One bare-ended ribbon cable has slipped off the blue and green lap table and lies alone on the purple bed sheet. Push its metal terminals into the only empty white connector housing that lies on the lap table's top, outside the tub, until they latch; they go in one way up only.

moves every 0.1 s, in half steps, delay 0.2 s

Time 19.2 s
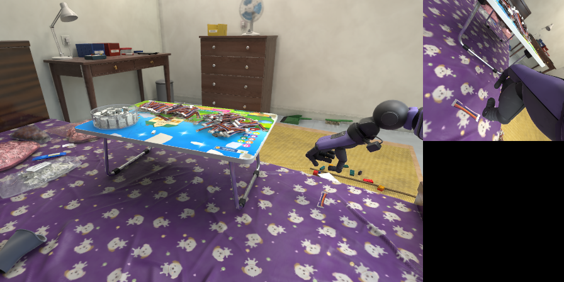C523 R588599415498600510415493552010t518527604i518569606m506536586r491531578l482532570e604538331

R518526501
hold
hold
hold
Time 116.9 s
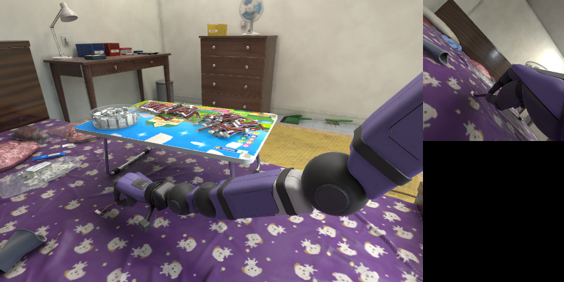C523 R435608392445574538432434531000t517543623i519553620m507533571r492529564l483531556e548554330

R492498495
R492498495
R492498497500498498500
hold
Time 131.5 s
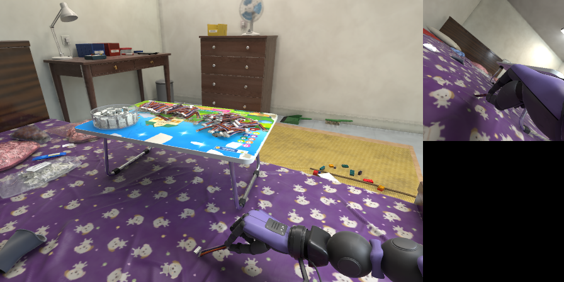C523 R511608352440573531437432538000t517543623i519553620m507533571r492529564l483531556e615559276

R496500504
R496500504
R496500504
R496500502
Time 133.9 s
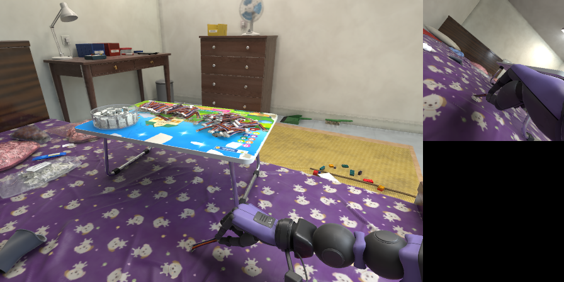C523 R506607356440573531437432538000t517543623i519553620m507533571r492529564l483531556e614561281

R494498504
hold
hold
hold
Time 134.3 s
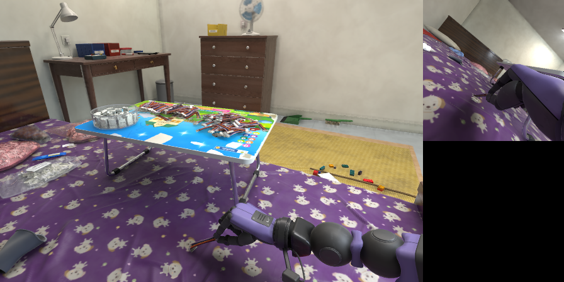C523 R505607357440573531437432538000t517543623i519553620m507533571r492529564l483531556e613561282

R504498496
R509498493
R515500489
R517504487
R513508491
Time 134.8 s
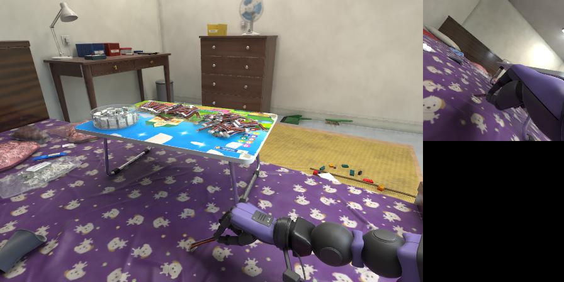C523 R505606356439573531437432538000t517543623i519553620m507533571r492529564l483531556e614561282

R506510494
R502508500
R500506502
R498504504
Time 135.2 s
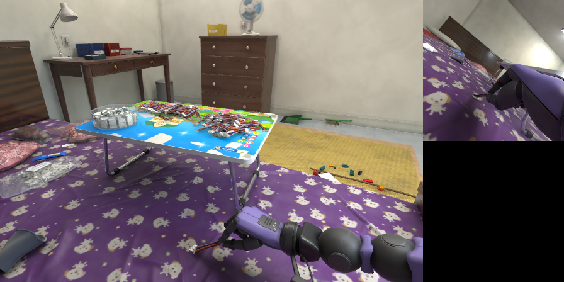C523 R508608354440573531437432538000t517543623i519553620m507533571r492529564l483531556e615560280

R494502504
R494500504
R496500504
R498500502
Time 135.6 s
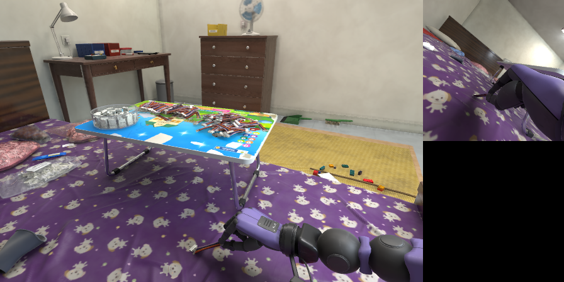C523 R508609355439573531437432538000t517543623i519553620m507533571r492529564l483531556e614560280

R498500502
hold
hold
hold
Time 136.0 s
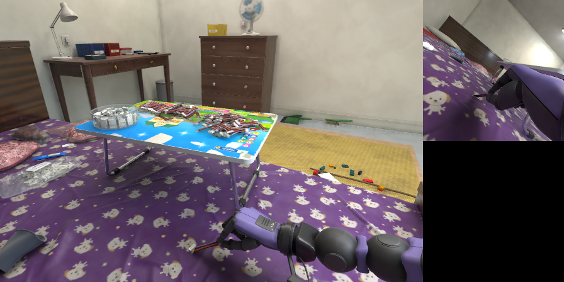C523 R507609355440573531437432538000t517543623i519553620m507533571r492529564l483531556e614561281

R498498500
hold
R496496502
hold
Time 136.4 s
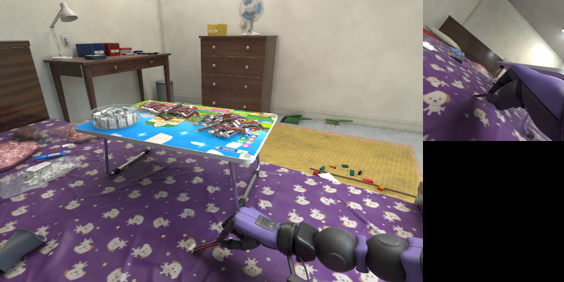C523 R507609355440574531437432538000t517543623i519553620m507533571r492529564l483531556e614561281

R498498502
R498498502
R498498502
R496498502
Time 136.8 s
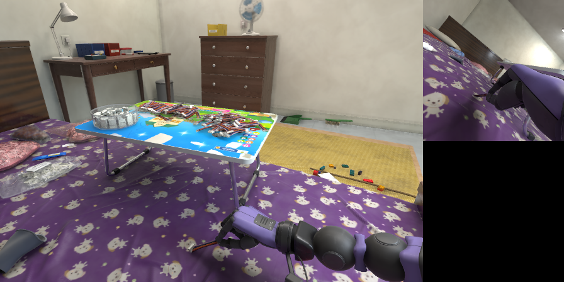C523 R506608356440573531437432538000t517543623i519553620m507533571r492529564l483531556e614561281

hold
R498498502
R498500504
hold
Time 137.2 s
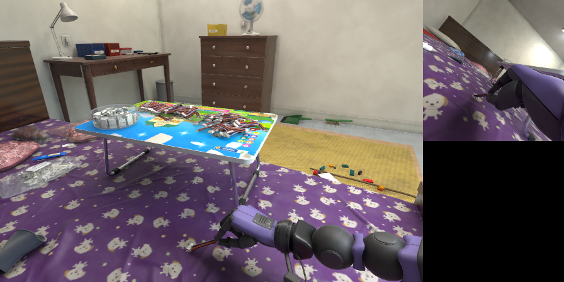C523 R506608356439573531437432538000t517543623i519553620m507533571r492529564l483531556e614561282

R498500502
R498498502
hold
hold
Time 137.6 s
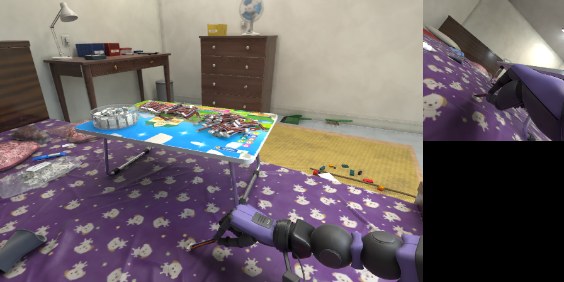C523 R505608356440573531437432538000t517543623i519553620m507533571r492529564l483531556e613561282

hold
hold
R504500496500502500500
R507500492500504500500
R509502493
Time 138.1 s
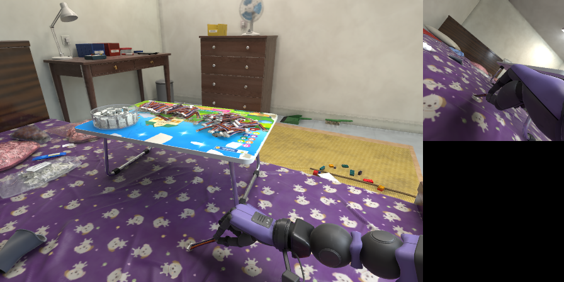C523 R505608357440573531437432538000t517543623i519553620m507533571r492529564l483531556e613561282

R506506494
R502508500
R498506502
R496502504
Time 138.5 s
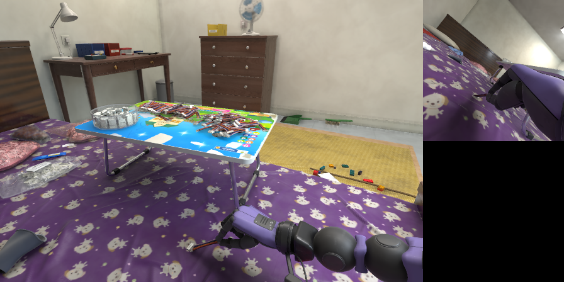C523 R506608355440573532438432539000t517543623i519553620m507533571r492529564l483531556e615561282

R496502502t506523489i502481492
R496502502
R496500502
R496498504i503484493
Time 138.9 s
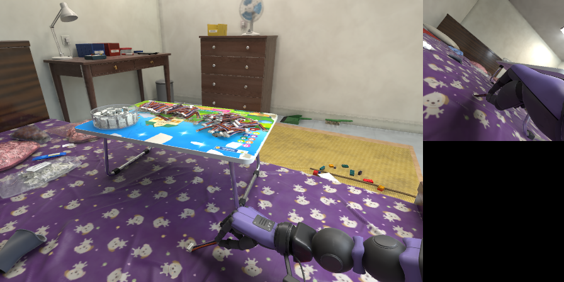C523 R506609356440573532438432539000t517543623i518553620m507533571r492529564l483531556e615561283

hold
R498498502
R498496500
R496496502
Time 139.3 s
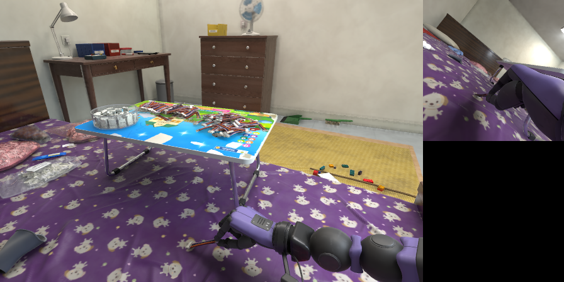C523 R505609356440573532438432539000t517542623i517553620m507533571r492529564l483531556e615561284

hold
hold
hold
R494492504495500492500
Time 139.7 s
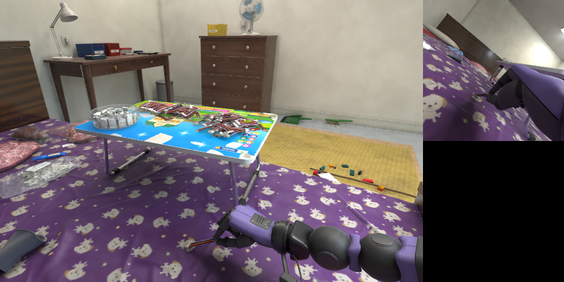C523 R505608357440573532438432539000t517542623i518553620m507533571r492529564l483531556e614561284

R489484507491500483500
R483478509490500477500t505524488i503482492
R485482509490500477500
R483482507488498477500
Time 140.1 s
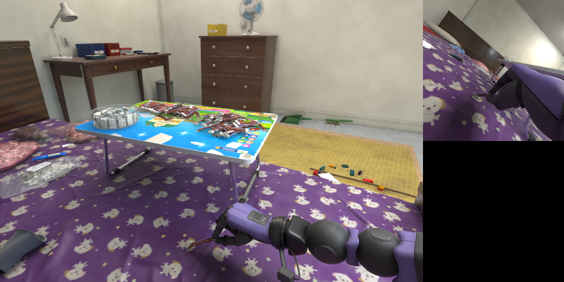C523 R504607357444578529434437541000t517542623i518553620m507533571r492529564l483531556e614562285

R485484509490498479500
R489488507493500487500
hold
hold
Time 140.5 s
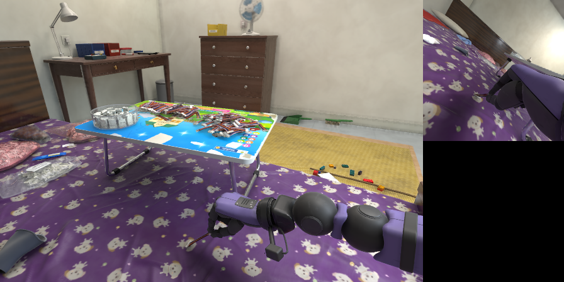C523 R501604359457587523425451545000t516542623i517553620m507533571r492529564l483531556e611563289

hold
hold
R500498498
R504494496
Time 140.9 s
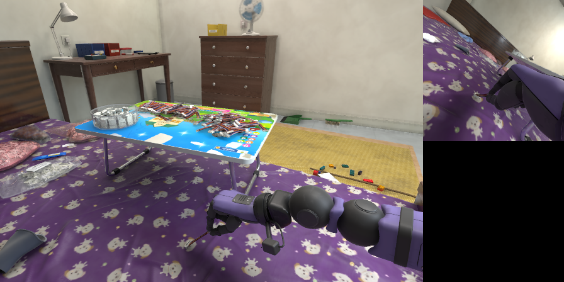C523 R501603359459589522424454546000t516542623i517553620m507533571r492529564l483531556e611563289

R504490496
R504488498
R502492500
hold
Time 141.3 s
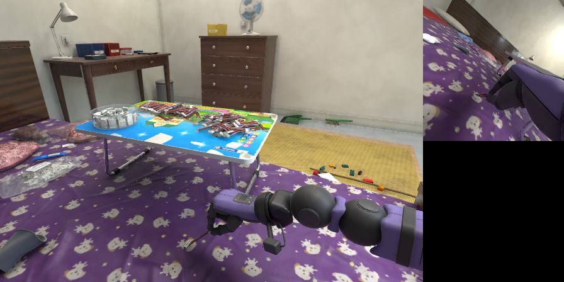C523 R501602358459589522424454546000t516542623i517553620m507533571r492529564l483531556e611563289

hold
hold
R500496500
R500488500e500490500
R500476500e500476500
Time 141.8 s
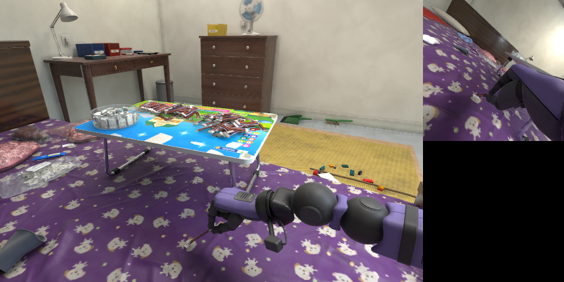C523 R501601358459589522424454546000t516542623i517553620m507533571r492529564l483531556e612563289

R500462500e498462500
R500452500e500456500
R500444500t504524488e500454500
R500448500e500456500
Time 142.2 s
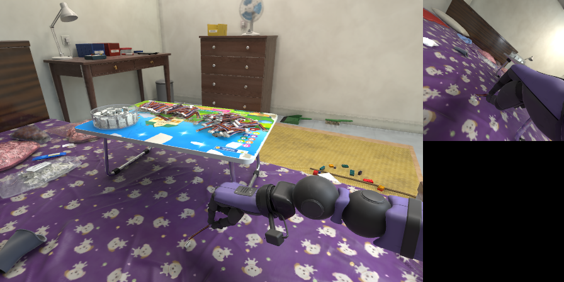C523 R501597358459589522424454546000t516542623i517553620m507533571r492529564l483531556e612559289

R500454500e500458500
R500460500e500458500
R500460500e500458500
R500458500e500458500
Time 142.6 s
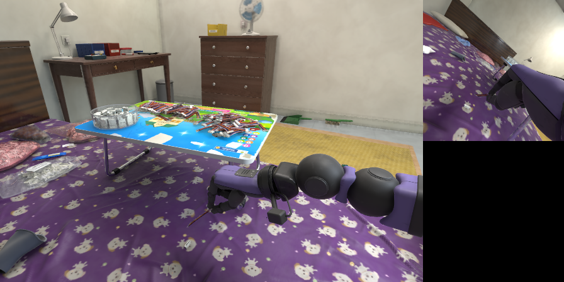C523 R501586358459589522424454546000t516542623i517553620m507533571r492529564l483531556e612550289

R500460500e500458500
R500458500e500458500
R500458500e500458500
R500458500e500458500
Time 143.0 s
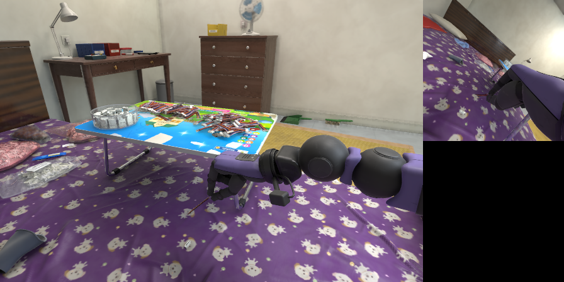C523 R501577358459589522424454546000t516542623i517553620m507533571r492529564l483531556e612541289

R500458500e500458500
R500460500e500458500
R500458500e500458500
R500460500e500458500
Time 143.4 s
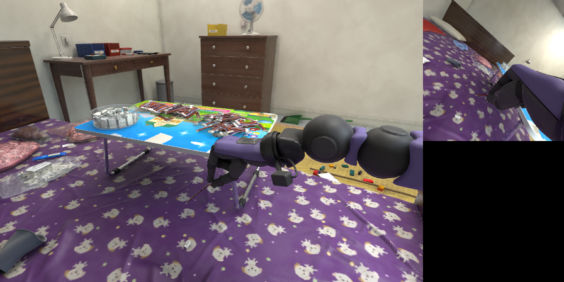C523 R501569358459589522424454546000t516542623i517553620m507533571r492529564l483531556e612533289

R500466500e498458502
R500480500e498466502
hold
hold
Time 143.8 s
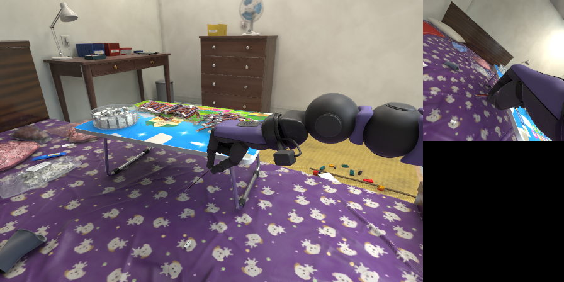C523 R501561358459589522424454546000t516542623i517553620m507533571r492529564l483531556e612524289

hold
hold
hold
R496506504496500494500
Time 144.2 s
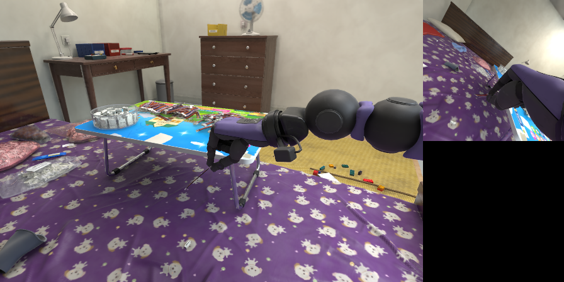C523 R501560358459589522424454546000t516542623i517553620m507533571r492529564l483531556e612522289

R489514507493498487500
R481524513490498479500
R477532514486498473500
R475538514484498471500
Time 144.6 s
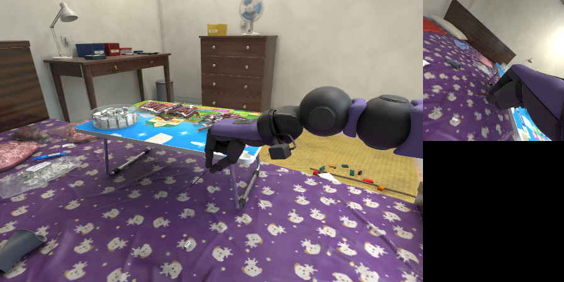C523 R500562359464591519421459547000t516542623i517553620m507533571r492529564l483531556e610523290

R473538518482498471500
R473540518482498469500
R471542518484498469500
R471546518484498471500
